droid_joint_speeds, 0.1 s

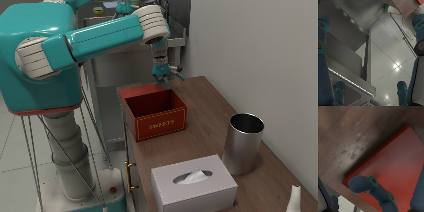R joints 105 23 -108 86 -79 57 76, 472 -21 37, 11 0 -99, -99 -5 -11, 66, tips 0 -97 106, 88 0 114, 0 -17 79, -88 0 114. L joints 90 63 -56 123 -70 101 -7, 352 193 247, 0 0 -100, 0 -100 0, 126, tips 0 73 123, 73 0 123, 0 -73 123, -73 0 123. Torso joints 393. Camera 191 -976 613, 22 80 -56, 96 -26 0

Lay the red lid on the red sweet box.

[0.09, 0.05, -0.04, 0.37, -0.11, -0.08, 0.34, 0.48, 0.000, 0.000, 0.000, 0.000, 0.000, 0.000, 0.000, 0.000, 0.000, 0.000, 0.000, 0.000, 0.00, 0.00, 0.00, 0.01, 0.00, 0.00, 0.00, 0.00, 0.000, 0.000, 0.000, 0.000, 0.000, 0.000, 0.000, 0.000, 0.000, 0.000, 0.000, 0.000, 0.000]
